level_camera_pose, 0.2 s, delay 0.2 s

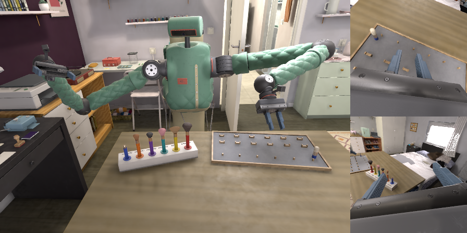R -481 203 805, 66 7 -74, -68 -37 -64, 110. L 394 447 735, 3 62 -78, -100 0 -4, 33. Base. Camera 555, -2 46 89, 100 5 0
R380551451566507426432463436110 L598612434503562422400500496033 B500500500

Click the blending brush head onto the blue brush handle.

L621614431507561421400500491033
